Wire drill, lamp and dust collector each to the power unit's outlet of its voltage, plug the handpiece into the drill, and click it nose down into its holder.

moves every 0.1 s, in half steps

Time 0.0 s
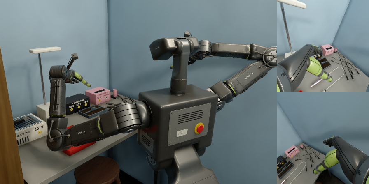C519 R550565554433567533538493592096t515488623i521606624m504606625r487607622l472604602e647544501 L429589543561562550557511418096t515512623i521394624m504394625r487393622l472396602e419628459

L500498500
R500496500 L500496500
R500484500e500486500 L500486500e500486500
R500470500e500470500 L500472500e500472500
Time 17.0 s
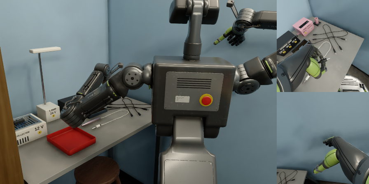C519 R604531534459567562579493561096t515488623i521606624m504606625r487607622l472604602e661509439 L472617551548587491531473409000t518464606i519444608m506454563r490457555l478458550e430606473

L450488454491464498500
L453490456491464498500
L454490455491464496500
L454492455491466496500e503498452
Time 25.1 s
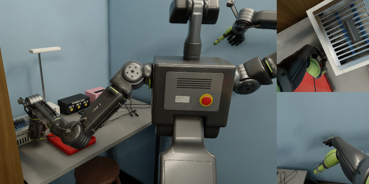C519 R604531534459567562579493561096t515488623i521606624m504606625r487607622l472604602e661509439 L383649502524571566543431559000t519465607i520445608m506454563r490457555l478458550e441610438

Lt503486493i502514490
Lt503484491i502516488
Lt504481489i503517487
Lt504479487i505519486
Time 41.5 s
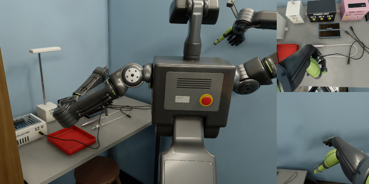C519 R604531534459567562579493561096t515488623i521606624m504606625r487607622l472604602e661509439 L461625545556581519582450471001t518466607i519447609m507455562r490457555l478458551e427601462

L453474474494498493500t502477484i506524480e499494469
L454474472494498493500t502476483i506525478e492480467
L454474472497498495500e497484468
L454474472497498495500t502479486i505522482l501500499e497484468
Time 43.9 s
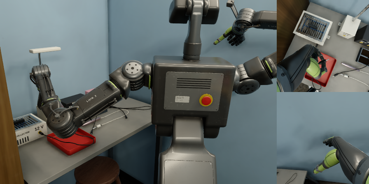C519 R604531534459567562579493561096t515488623i521606624m504606625r487607622l472604602e661509439 L400616509553573543578438509001t518466607i519447610m507455562r490456556l478458551e433595432

L508566550499462496500t503478485i506523481
L513564554499462496500t503476484i506524479
L519560561498464499500t503475483i506525478
L522560569498462499500
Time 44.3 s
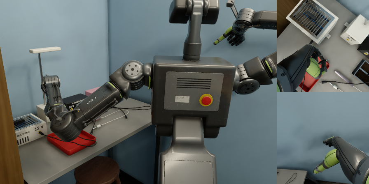C519 R604531534459567562579493561096t515488623i521606624m504606625r487607622l472604602e661509439 L402630521541572555571436531001t518466607i519447610m507455562r490456556l478458551e434600437

L529554577498462499500e488514546
L532548583500464498500e486512555
L537536586500466500500e487516567
L539528585500470500500e493522576
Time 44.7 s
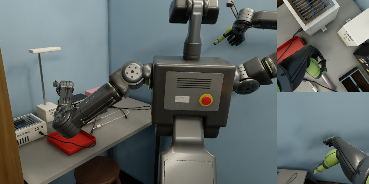C519 R604531534459567562579493560096t515488623i521606624m504606625r487607622l472604602e661509439 L408641539526572564559436549000t518466607i519447610m507455562r490456556l478458551e431603449

L541520585500474498500e496518579
L539510577500478498500t503477485i506524480
L531504562500484500500t503475483i506525478
L526502547500490500500t503477484i506524479
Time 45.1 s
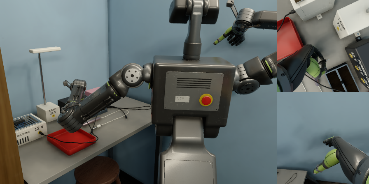C519 R604531534459567562579493560096t515488623i521606624m504606625r487607622l472604602e661509439 L415644554516572567550436557000t518466607i519447610m507455562r490456556l478458551e431606465

L518498533500494500500t502481488i505521484m500500499r500500499l500499499
L513496520500496500500t501485491i504517487
Lt501488493i504515490
hold
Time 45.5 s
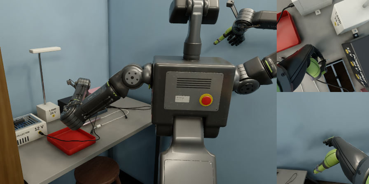C519 R604531534459567562579493560096t515488623i521606624m504606625r487607622l472604602e661509439 L418644561513573568548436560001t518466607i519447610m507455561r490457555l477457550e431607470

L502500500m500500501l501501500
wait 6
L502498501
hold
hold
hold
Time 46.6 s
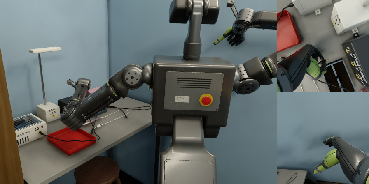C519 R604531534459567562579493561096t515488623i521606624m504606625r487607622l472604602e661509439 L418644561513573568548436560001t518466607i519447610m507455562r490457555l478458550e431607470

L499500504
L494500508
L485502514
L478504522
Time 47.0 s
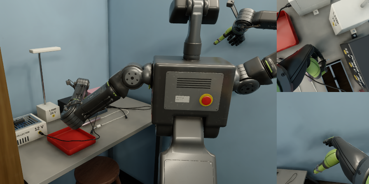C519 R604531534459567562579493561096t515488623i521606624m504606625r487607622l472604602e661509439 L417645563513572568548436560001t518466607i519447610m507455562r490457555l478458550e431607472

L473508527500502500500
L470510530
L472508527
L476506522
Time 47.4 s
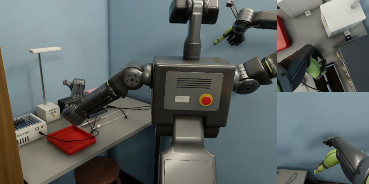C519 R604531534459567562579493560096t515488623i521606624m504606625r487607622l472604602e661509439 L409647569514573567548435559001t518466607i519447610m507455562r490457555l478458550e431606478

L483504514t501486492i504516489r500500501l500500501
L490502511500500500500
hold
hold
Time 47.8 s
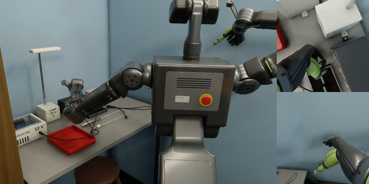C519 R604531534459567562579493561096t515488623i521606624m504606625r487607622l472604602e661509439 L407648571515573567548435559001t518466607i519447610m507455562r490457556l478458551e431605481

L502498500
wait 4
L500498500
L495498503
L493498506
L492498508
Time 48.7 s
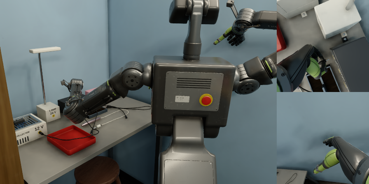C519 R604531534459567562579493561096t515488623i521606624m504606625r487607622l472604602e661509439 L406648572515573567548435559001t518466607i519447610m507455562r490457556l478458551e431605482

L492496508
L493498506498500500500
L494498508
L494498508
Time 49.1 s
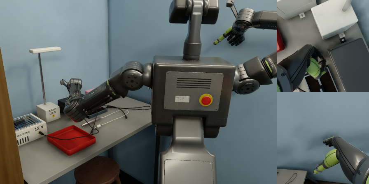C519 R604531534459567562579493561096t515488623i521606624m504606625r487607622l472604602e661509439 L404648573515573567548436560001t518466607i519447610m507455562r490457556l478458551e431604484

L493496506
L493496506
L494498508
L494498508
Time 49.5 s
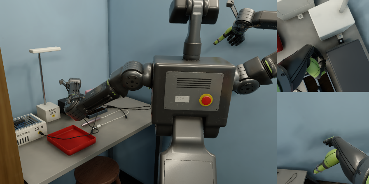C519 R604531534459567562579493561096t515488623i521606624m504606625r487607622l472604602e661509439 L403648575515573567548436560001t518466607i519447610m507455562r490457556l478458551e431604486

L493498506t502485491i504517487
L502498500t503482488i505520484l501500500
hold
hold
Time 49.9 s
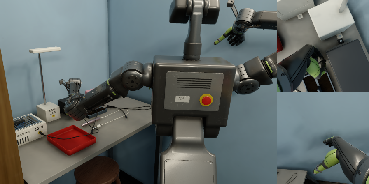C519 R604531534459567562579493561096t515488623i521606624m504606625r487607622l472604602e661509439 L403648575514573567548436560001t518466607i519447610m507455562r490457556l478458551e431604486

hold
hold
hold
L499496502t503477485i506524480
L497496503t504471478i508528472
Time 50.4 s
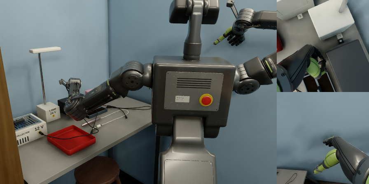C519 R604531534459567562579493561096t515488623i521606624m504606625r487607622l472604602e661509439 L403648575515573567548436560001t518466607i519447610m507455562r490457556l478458551e431604486

L495496505t505468474i509530468
L493496506
L493496506i509531468
L491496506t506470476
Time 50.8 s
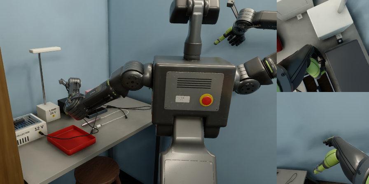C519 R604531534459567562579493560096t515488623i521606624m504606625r487607622l472604602e661509439 L402648576515573566548436560000t516464606i518444609m507455562r490457556l478458551e432604487

L490496509
L490496509
L490496509
L486496511
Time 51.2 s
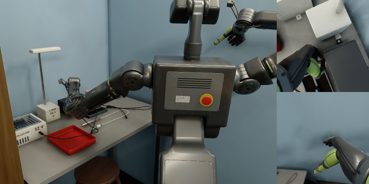C519 R604531534459567562579493560096t515488623i521606624m504606625r487607622l472604602e661509439 L401648576515573566548436560000t516463606i518444610m507455562r490457556l478458551e432603488

L484496512502498500500t507472476i510534467
L483494514
hold
Lt508472476i509534468
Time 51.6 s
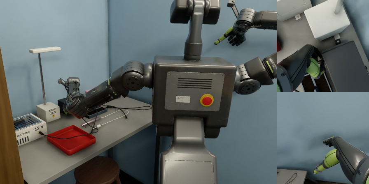C519 R604531534459567562579493560096t515488623i521606624m504606625r487607622l472604602e661509438 L400648578515573567547436560000t514463606i518443610m507455562r490457556l478458551e432603490

hold
hold
L495494503
L498496500
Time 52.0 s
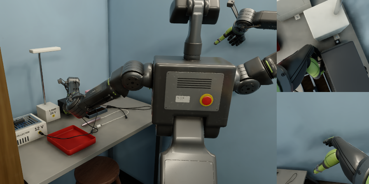C519 R604531534459567562579493560096t515488623i521606624m504606625r487607622l472604602e661509439 L400648578515573567547436560000t514463606i518443610m507455562r490457556l478458551e432603490

L501498498
L505498497
hold
L503498497t506475479i508532472r500500499l500500499
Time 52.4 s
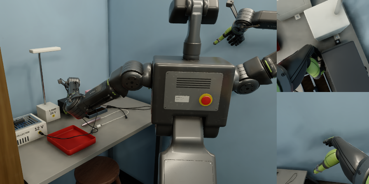C519 R603531534459567562579493561096t515488623i521606624m504606625r487607622l472604602e661509439 L400648578514573567548435560000t516463606i518444610m507455562r490457556l478458551e432603489

Lt505478483i507529477m500500499
Lt504481486i506526481r500499498l500499499
Lt504482487r500499499
Ri499500500m500493500r500499500 Li506525482
Ri497500500m500467494r500480501l501492504 Lt504480486m500500501r500500501l501501501
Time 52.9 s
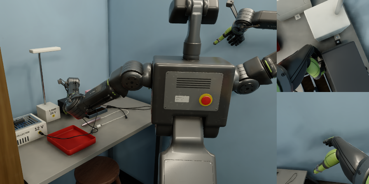C519 R603531534459567562579493561096t515488623i521606624m504605625r487606622l472604602e661509439 L400648577514573567548436560000t516465607i519446610m507455561r490456554l478457550e432603489

Ri495500500m501445473r501448487l503463506
Ri495500500m502449457r502437457l507439486
Rm502472461r502458447l506447460
Rm501491478r502486461l505473456
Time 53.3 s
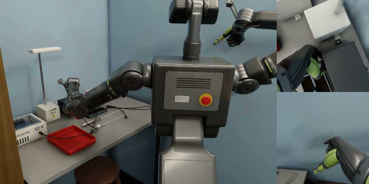C519 R603531534459567562579493561072t515488623i515605624m506545585r489541583l478543590e661509439 L400648577514573567547436560000t516465607i518446610m507455562r490456556l478458551e432603489

Rm500497491r501499487l501496474
Rm500500494r500500498l500500491
Rr500500498
Rr500501497l500500498 Lt504476482i506526478r500501500
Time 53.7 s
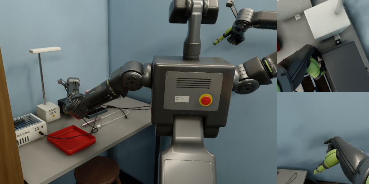C519 R603531534459567562579493561072t515488623i515605624m506544574r490540568l479539563e661509439 L400648577514573567547436560000t516465607i519446610m507455562r490456556l478458551e432603489

Rr500500498l500500498 Lt504474479i507528475
Rr500500498 Lt503482488i505520486
Rl500500498 Lt500497498i500504498r500499500
Lt500502500i500499500
Lt500504500i500496500
Lt500508500i499491499m500501502r500501501l500501501
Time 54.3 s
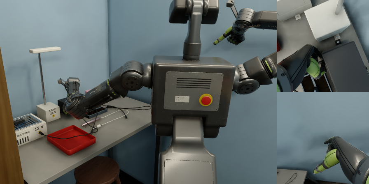C519 R604531534459567562579493561072t515488623i515605624m506544574r490540566l478539560e661509439 L400648577514573567548436560002t516466607i518444610m507455562r490456556l478458551e432603489

Lt501508501i499490498m500501505r499500503l501502503
Lt501501500i499493498m500501506r500501504l501502505
Li500499499m500500506r500502507
Rt500509502i500485502 L502496500t501501499i500498499m500500506
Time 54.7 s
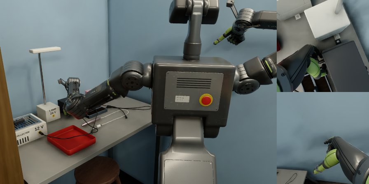C519 R604531534459567562579493560072t515488623i515605624m506544574r490540566l478539560e661509439 L401648577515573567548435560011t517472607i517434608m507456569r490458561l479461555e432603489

Rt500512501i500483498 L504490499t500502499m500500505r500500503l500500502
Rt500512501i500485496 L507480496r500500502
Rt500509498i500487485 L512468491l500500502
Rt500510492i501489485 L520456487r500501502l500500502
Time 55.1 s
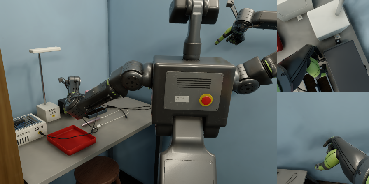C519 R604531534459567562579493560050t515500625i515587621m506544574r490540566l478539560e661509439 L402645577514573567548435560014t517473606i517433607m507456573r490459564l479461557e431603488

Rt500512485i501490489 L528444481500502500500
Rt500511485i501492496 L540438476501504498500l500500501
Rt501511489i500498499 L557442470505506495500
Rt500503498i501497499 L570454467506510492500e496506458
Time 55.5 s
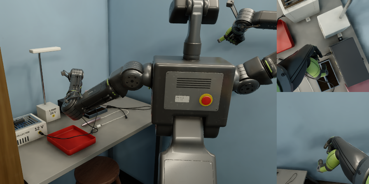C519 R604531534459567562579493561027t516516608i516573608m506544574r490540566l478539560e661509439 L410632571517571568548434557014t517473606i517433607m507456574r490459566l478461559e429602482

Rt501511497i502488495m500500498r500500498l501501498 L584470464510516489500e503518454
Rt500504499i500498500m500499500r500500501l501500500 L588482465511518487500e512528456
Rt501512495i501491497m500500499r500500499l500500499 L576494472509516486500
Rt500499500i499505503m500500501r500500501l500500501 L561498479507514488500
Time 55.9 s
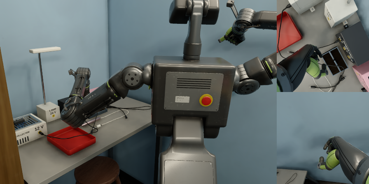C519 R604531534459567562579493561015t516525606i517567606m506543573r490540566l479539559e661509439 L428628564530564570548426547014t517473606i517433607m507456574r490459566l478461559e431607473

Ri499504501 L557502482508514490500
Ri499506502 L557502482506514490500
L557500482505514488500
L555500481505512488500
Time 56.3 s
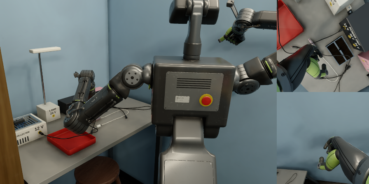C519 R604531534459567562579493561019t516523607i517571608m506544574r490540566l479539560e661509439 L441628560542558570546420538014t517473606i517433607m507456574r490459566l478461559e435612468

L555500481508512490500
L557502482506512490500
L556502483505512488500e518514479
L556502483505512488500
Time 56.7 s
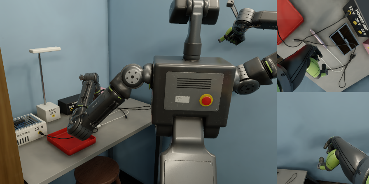C519 R604531534459567562579493560020t516523607i517571608m506544574r490540566l479539560e661509439 L452628556551552568543416531014t517473606i517433607m507456574r490459566l478461559e440616463

L556500483505514488500
L557502482505514488500
L556502483505512488500
L556502483504512489500
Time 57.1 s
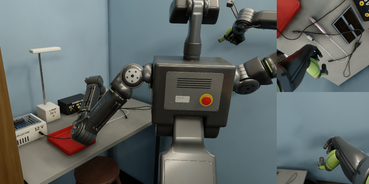C519 R604531534459567562579493560020t516523607i517571608m506544574r490540566l479539560e661509439 L466628551563543565538410523014t517473606i517433607m507456574r490459566l478461559e445620459

L556500483504512489500
L557500482504512489500
L557502482504514489500
L556502483504514489500
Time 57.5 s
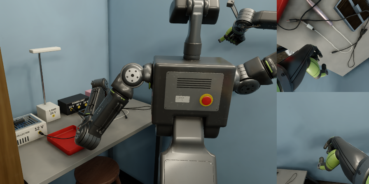C519 R604531534459567562579493560020t516523607i517571608m506544574r490540566l479539560e661509439 L478628547572536560532407517014t517473606i517433607m507456574r490459566l478461559e449623456

L556502485503512487500
L556502485503512487500
L556502483504512489500
L556502483502512489500
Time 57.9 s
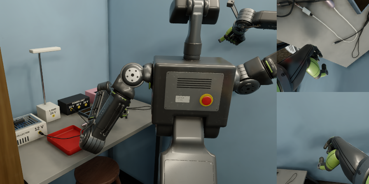C519 R604531534459567562579493560020t516523607i517571608m506544574r490540566l479539560e661509439 L491628543580527553525404512014t517473606i517433607m507456574r490459566l478461559e454626453

L556502483501514487500
L556502485501514487500
L556502485501512487500
L556502483501512487500
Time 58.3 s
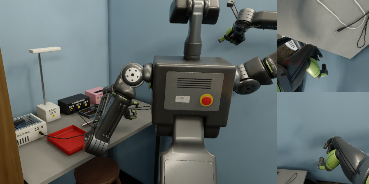C519 R604531534459567562579493560020t516523607i517571608m506544574r490540566l479539560e661509439 L504628539587519546517402509014t517473606i517433607m507456574r490459566l478461559e459628451

L556502483501512487500
L557502482501512487500
L556502485499512488500
L556502485499512488500
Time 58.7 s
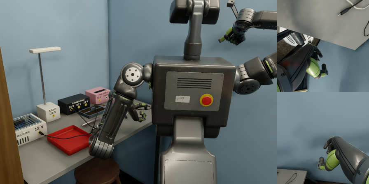C519 R604531534459567562579493560020t516523607i517571608m506544574r490540566l479539560e661509439 L515628535591511539509401507014t517473606i517433607m507456574r490459566l478461559e464630449

L556502485501514487500
L556502483500514490500
L556502483499512488500
L556502483499512488500
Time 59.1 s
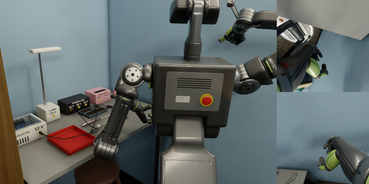C519 R604531534459567562579493560020t516523607i517571608m506544574r490540566l479539560e661509439 L529629530596502529500400506014t517473606i517433607m507456574r490459566l478461559e469631449

L556502483497512488500
L564502483497514486500
L585504476498518482500
L592504474497520480500e523508511
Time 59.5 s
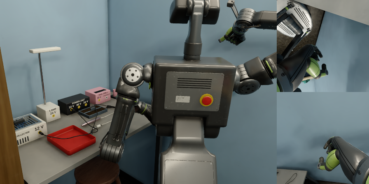C519 R604531534459567562579493560020t516523607i517571608m506544574r490540566l479539560e661509439 L541629526598493520492401508014t517473606i517433607m507456574r490459566l478461559e475633449

L583502476496518482500e512506516
L563502481497514486500e511506514
L542502488498510490500e507504511
L523500493499506496500e498502511
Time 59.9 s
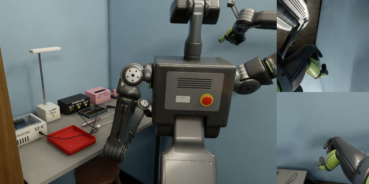C519 R604531534459567562579493560020t516523607i517571608m506544574r490540566l479539560e661509439 L559629520598481508480403512014t517473606i517433607m507456574r490459566l478461559e478635452

hold
L500500500
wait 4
R497498503 L497500503
L495500505500500498500
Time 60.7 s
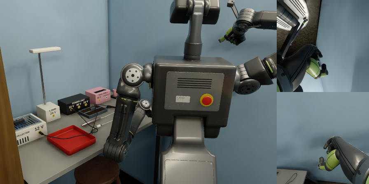C519 R604531534459567562579493561020t516523607i517571608m506544574r490540566l479539560e660509439 L560629519598481506480403512014t517473606i517433607m507456574r490459566l478461559e477635452

R497498503
hold
hold
hold
B500501503
